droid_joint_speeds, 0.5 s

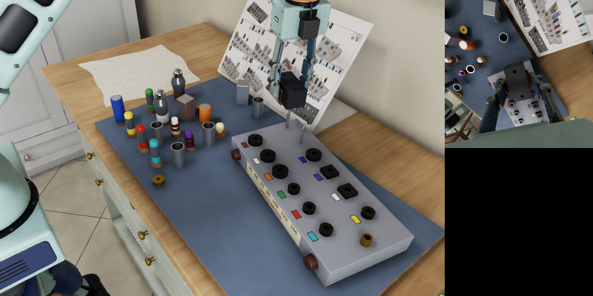R joints 4 41 -2 67 2 72 -77, 636 -53 184, 0 1 -100, 94 -33 0, 55. Torso joints 417. Base. Camera 117 -523 600, 44 61 -66, 81 -59 0

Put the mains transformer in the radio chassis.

[0.12, 0.04, 0.04, -0.01, -0.02, -0.03, -0.29, 0.67, 0.000, 0.000, 0.000, 0.000]
